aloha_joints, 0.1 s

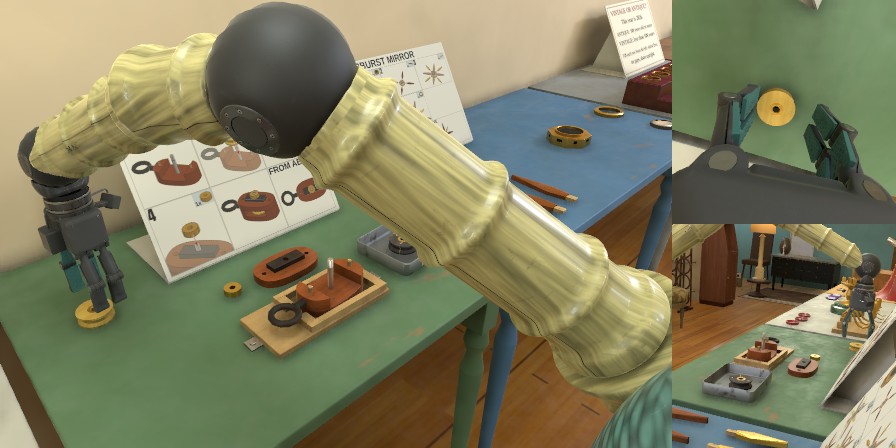R joints 134 -17 -21 75 -152 66 -89, 891 -195 61, -1 -1 -100, -95 30 1, 70. Torso joints 393. Camera 255 269 569, 35 -79 -50, -91 -40 -1
[2.335, -0.291, -0.362, 1.312, -2.647, 1.152, -1.547, 0.62, 0.393]

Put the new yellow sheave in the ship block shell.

[2.324, -0.293, -0.359, 1.300, -2.640, 1.146, -1.541, 0.62, 0.393]
